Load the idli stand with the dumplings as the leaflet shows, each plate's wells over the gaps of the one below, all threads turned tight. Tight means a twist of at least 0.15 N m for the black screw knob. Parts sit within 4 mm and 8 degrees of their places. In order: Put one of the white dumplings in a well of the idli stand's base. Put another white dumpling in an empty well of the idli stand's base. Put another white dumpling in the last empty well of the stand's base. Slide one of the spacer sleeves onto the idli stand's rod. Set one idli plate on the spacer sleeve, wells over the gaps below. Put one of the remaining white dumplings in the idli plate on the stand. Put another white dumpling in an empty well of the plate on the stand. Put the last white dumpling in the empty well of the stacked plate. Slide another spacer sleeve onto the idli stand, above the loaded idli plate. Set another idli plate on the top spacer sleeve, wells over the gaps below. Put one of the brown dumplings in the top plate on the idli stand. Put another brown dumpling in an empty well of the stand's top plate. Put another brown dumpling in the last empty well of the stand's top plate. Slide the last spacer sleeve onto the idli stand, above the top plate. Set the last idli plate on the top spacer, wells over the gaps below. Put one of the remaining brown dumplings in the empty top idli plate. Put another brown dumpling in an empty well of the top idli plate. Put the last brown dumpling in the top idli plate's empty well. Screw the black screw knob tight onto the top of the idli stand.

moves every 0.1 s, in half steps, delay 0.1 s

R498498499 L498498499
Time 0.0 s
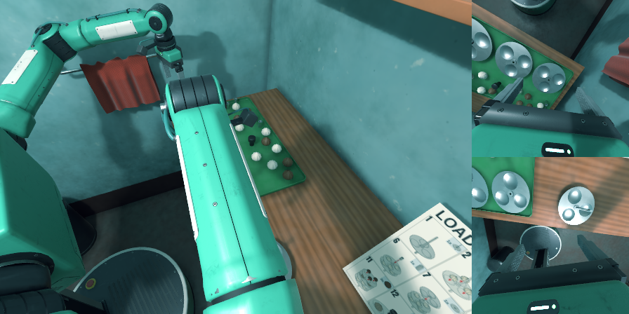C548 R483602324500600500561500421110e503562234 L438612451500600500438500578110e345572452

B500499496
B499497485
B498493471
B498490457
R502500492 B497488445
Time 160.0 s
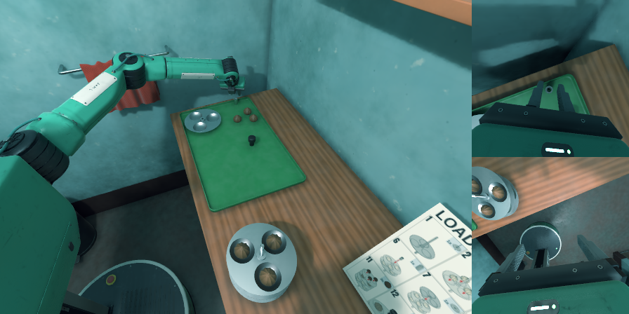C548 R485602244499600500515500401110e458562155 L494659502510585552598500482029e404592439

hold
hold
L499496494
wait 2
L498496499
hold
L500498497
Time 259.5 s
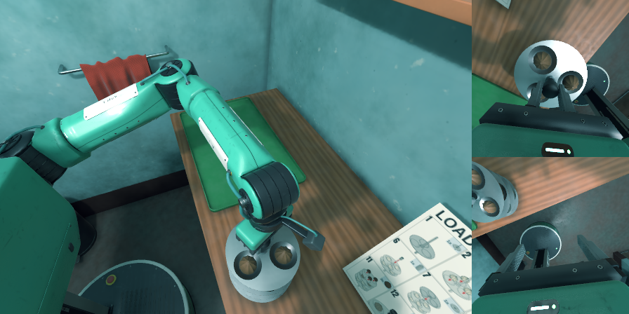C548 R485602244499600500515500401110e458562156 L510628301501600500420501440031e461574381

L498506499500608503500
L497506500500606503500e504516498
L497506500500606503500
L497506500500606503500
L496506499500608503500
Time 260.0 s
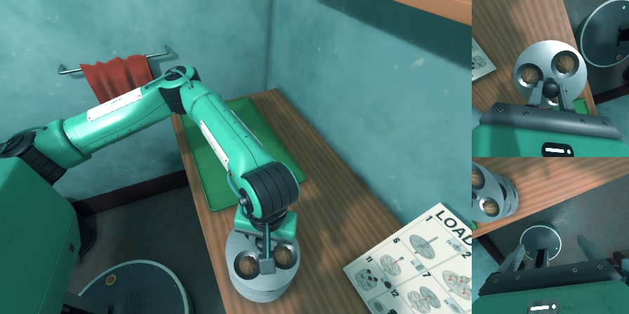C548 R485602244499600500515500401110e458562156 L510628301501600500406501535031e462578382

L496506499500608503500
L496506499502606501500e505512494
L496506499502604501500
L496506499502592501500
L496506499502578501500
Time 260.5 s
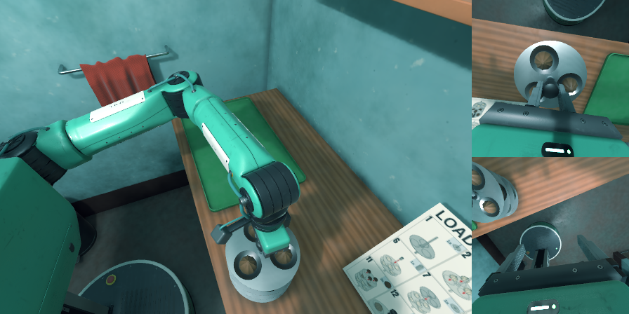C548 R485602244499600500515500401110e458562156 L510629301501600499479501598031e463582382

L496506502502558501500
L496506502502542501500
L496506502502524501500
hold
hold
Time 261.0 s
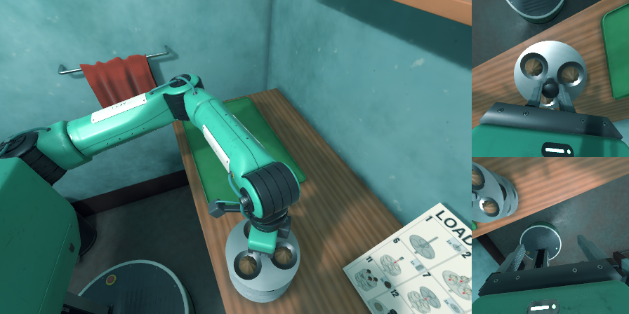C548 R485602244499600500515500401110e458562155 L510629301500600499526501597031e463583382

L496506502502502501519
L496504502
L497500500
L497494500
hold
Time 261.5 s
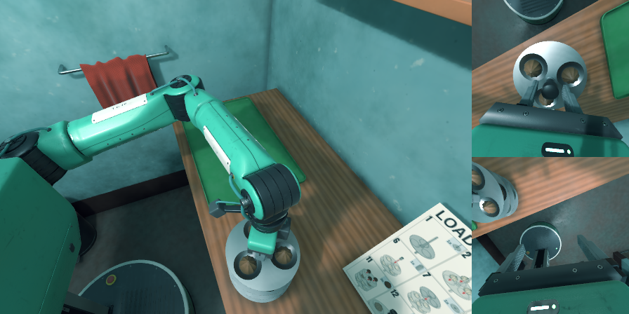C548 R485602244499600500515500401110e458562156 L510629301500600500527500596050e463584382

L496492502
L497474500
L496452502
L486430504
L471420510
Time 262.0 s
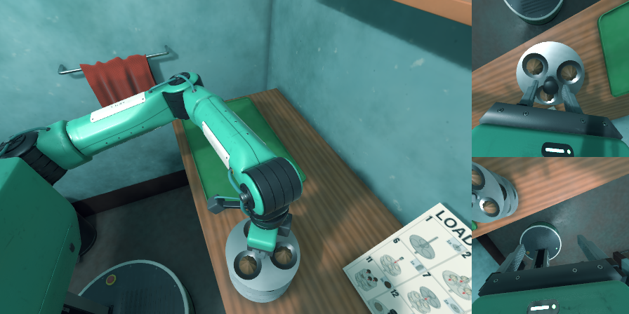C548 R485602244499600500515500401110e458562156 L510624301500600500527500596050e463581381

L439440520e480464527
L412468528
L402484533
L406490531
L427492525
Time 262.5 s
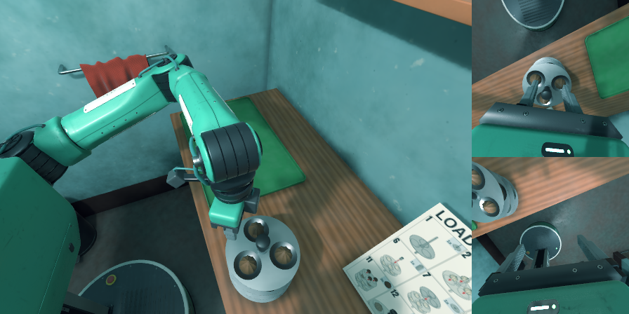C548 R485602244499600500515500401110e458562155 L493611306500600500527500596050e457573391

L449494517
L472498508
hold
hold
hold
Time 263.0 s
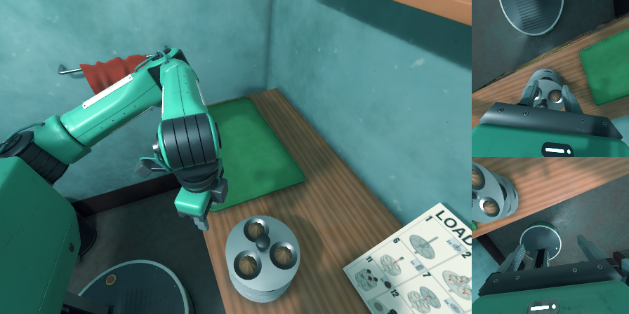C548 R485602244499600500515500401110e458562155 L481609310500600500527500596050e453573397

hold
hold
hold
hold
hold
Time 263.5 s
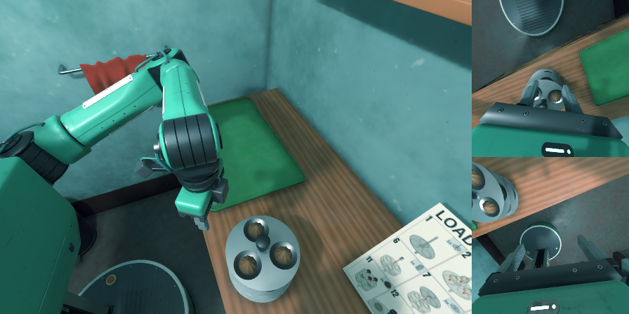C548 R485602244499600500515500401110e458562156 L481610310500600500527500596050e453573397

hold
hold
hold
hold
hold
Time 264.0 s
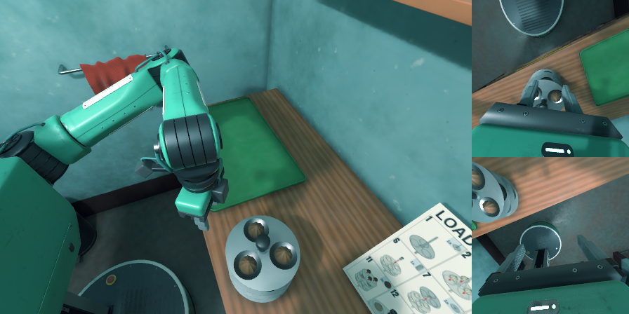C548 R485602244499600500515500401110e458562156 L481610310500600500527500596050e453573397

done
